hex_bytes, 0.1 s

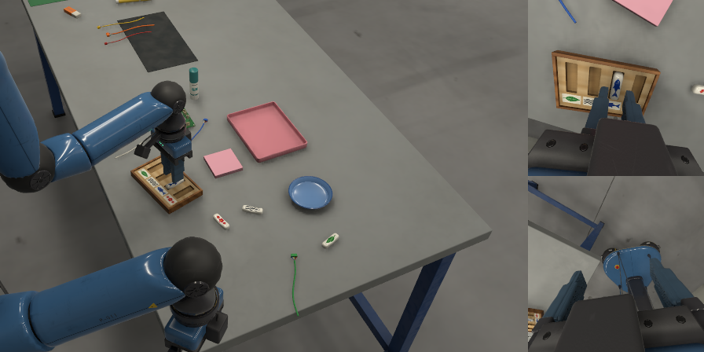R -50 871 458, 0 100 0, -38 0 -92, 94. L -149 1038 1001, 0 100 0, 66 0 -75, 23. Base. Camera 1091, 5 72 69, 100 -6 0

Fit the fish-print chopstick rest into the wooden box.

800800800800800800000794802739800800800921800800800
